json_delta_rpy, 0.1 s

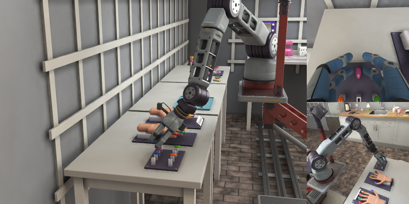R 646 511 72, 64 0 -77, 0 -100 0, 20, tips 18 -18 146, 18 18 147, -18 18 146, -18 -18 147. Camera 324 1876 606, 23 -94 -26, -97 -23 -2

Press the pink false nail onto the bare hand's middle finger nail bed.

{"arm": {"position": {"x": -0.4, "y": -0.3, "z": -2.5}, "grip": 0.12, "thumb": {"thumb_x": 0.0, "thumb_y": 3.7, "thumb_z": -0.5}, "index": {"index_x": 0.0, "index_y": -5.7, "index_z": -2.0}, "middle": {"middle_x": 0.0, "middle_y": -5.0, "middle_z": -1.5}, "ring": {"ring_x": 0.0, "ring_y": 5.7, "ring_z": -2.0}}}
